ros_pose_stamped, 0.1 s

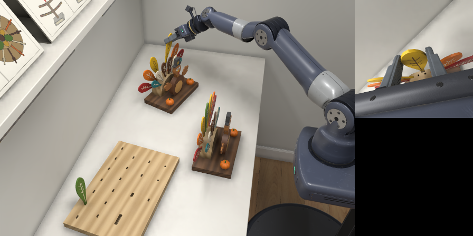R 745 -461 241, 80 -4 -60, -30 -89 -34, 43. Base. Camera 367 933 1096, 18 -71 -68, -97 -24 0
pose: {position: {x: 0.7454, y: -0.4605, z: 0.2407}, orientation: {x: -0.868, y: 0.217, z: -0.437, w: 0.088}}
gripper: {position: 0.0427}
base: {forward: 0.0000, left: 0.0000, turn_left: 0.000}

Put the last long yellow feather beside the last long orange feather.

pose: {position: {x: 0.7451, y: -0.4609, z: 0.2375}, orientation: {x: -0.869, y: 0.217, z: -0.437, w: 0.087}}
gripper: {position: 0.0317}
base: {forward: 0.0000, left: -0.0003, turn_left: 0.000}
